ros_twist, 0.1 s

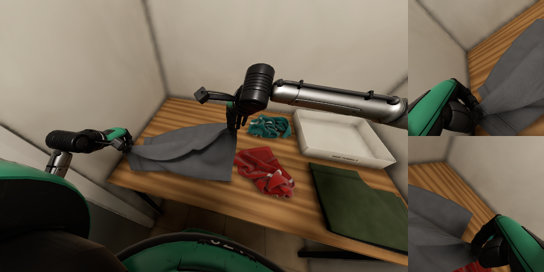R 454 19 256, -5 -1 -100, 98 20 -5, 0, tips 14 47 121, 17 59 125, 4 57 124, -12 53 122, -28 55 109. L 358 403 143, 6 2 -100, -98 -17 -6, 0, tips 18 -47 121, 16 -62 125, 4 -59 124, -12 -55 122, -28 -57 109. Base. Head 14 46. Camera 124 20 588, 63 17 -76, 25 -97 -2

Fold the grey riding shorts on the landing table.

right_twist: {linear: {x: 0.073, y: 0.009, z: -0.055}, angular: {x: 0.02, y: -0.06, z: 0.03}}
right_gripper: {position: 0.000}
right_thumb: {thumb_x: 0.000, thumb_y: 0.000, thumb_z: 0.000}
right_index: {index_x: 0.000, index_y: 0.000, index_z: 0.000}
right_middle: {middle_x: 0.000, middle_y: 0.000, middle_z: 0.000}
right_ring: {ring_x: 0.000, ring_y: 0.000, ring_z: 0.000}
right_little: {little_x: 0.000, little_y: 0.000, little_z: 0.000}
left_twist: {linear: {x: 0.027, y: 0.001, z: -0.027}, angular: {x: 0.01, y: 0.01, z: 0.04}}
left_gripper: {position: 0.000}
left_thumb: {thumb_x: 0.000, thumb_y: 0.000, thumb_z: 0.000}
left_index: {index_x: 0.000, index_y: 0.000, index_z: 0.000}
left_middle: {middle_x: 0.000, middle_y: 0.000, middle_z: 0.000}
left_ring: {ring_x: 0.000, ring_y: 0.000, ring_z: 0.000}
left_little: {little_x: 0.000, little_y: 0.000, little_z: 0.000}
cmd_vel: {linear: {x: 0.000, y: 0.000}, angular: {z: 0.00}}
head: {pan: 0.00, tilt: 0.00}
